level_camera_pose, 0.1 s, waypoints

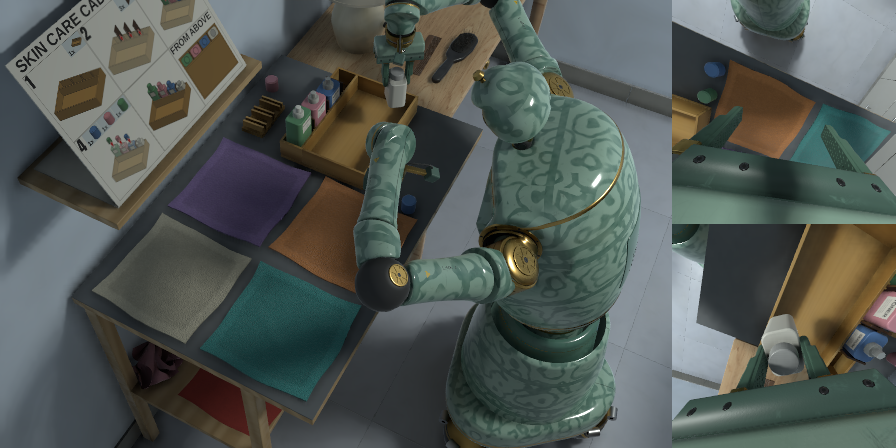R 155 1318 1448, 0 100 -1, -99 0 -15, 43. L 110 1294 1018, 0 100 0, -31 0 -95, 110. Base. Camera 1481, 1 79 61, 100 -1 0
R539830612500600499401500485043 L527824504500600500469500405110 B500500500

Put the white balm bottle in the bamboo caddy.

R534829619500600499400500508038
